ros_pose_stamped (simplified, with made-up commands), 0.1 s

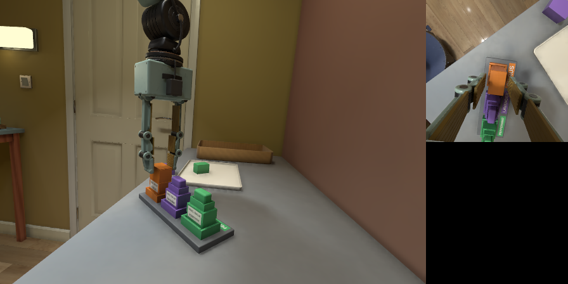R 702 73 112, 0 0 -100, 100 -3 0, 51. Base. Camera 441 -385 252, 69 71 -15, 72 -69 8
pose: {position: {x: 0.7018, y: 0.0728, z: 0.1115}, orientation: {x: 0.716, y: 0.698, z: 0.001, w: 0.001}}
gripper: {position: 0.0515}
base: {forward: 0.0000, left: 0.0000, turn_left: 0.000}

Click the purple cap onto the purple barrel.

pose: {position: {x: 0.7025, y: 0.0735, z: 0.1215}, orientation: {x: 0.710, y: 0.704, z: 0.001, w: 0.001}}
base: {forward: 0.0001, left: 0.0000, turn_left: 0.000}
